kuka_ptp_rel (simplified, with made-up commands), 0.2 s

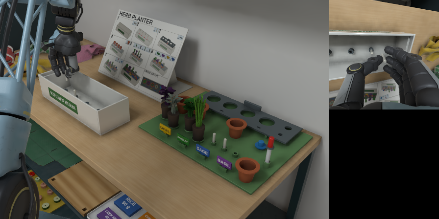R joints -14 42 11 81 4 46 -43, 818 350 126, 12 24 -96, 44 85 27, 5, tips 0 -15 176, 30 9 177, 0 13 179, -30 9 177. Torso joints 503. Base. Camera -190 -374 662, 81 27 -51, 31 -95 0

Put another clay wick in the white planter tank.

PTP_REL {A1 -1.69, A2 3.93, A3 -0.41, A4 -4.21, A5 -0.62, A6 0.06, A7 1.21}
GRIP(0.0)
